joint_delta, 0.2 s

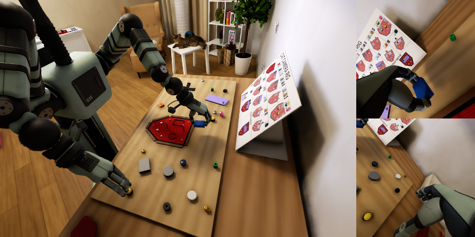R joints 154 -10 -47 124 -45 -4 -15, 455 -330 185, 0 0 -100, 100 0 0, 81, tips 13 -10 103, 18 89 104, 3 90 105, -11 90 102. L joints 129 -9 27 87 32 -5 13, 604 51 80, 0 0 -100, -99 -13 0, 44, tips 13 -10 105, 20 -66 105, 6 -66 105, -8 -34 51. Torso joints 654. Base. Camera 743 -467 590, -32 68 -66, 94 32 -11

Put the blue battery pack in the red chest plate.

R499500501499500500501500 L592554519690487570512486t500495500i500502500m499504500r500499498 B500500500
